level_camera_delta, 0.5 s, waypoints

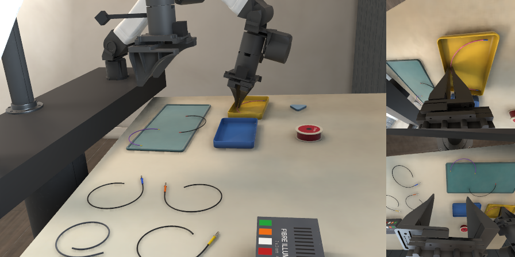R -111 214 872, 0 100 -3, 34 3 94, 75. L 101 362 1098, -29 96 -5, 91 26 -32, 5. Camera 380, -2 36 93, 100 7 0

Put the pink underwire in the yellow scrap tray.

R517500445500518499500 L494484497501499501502
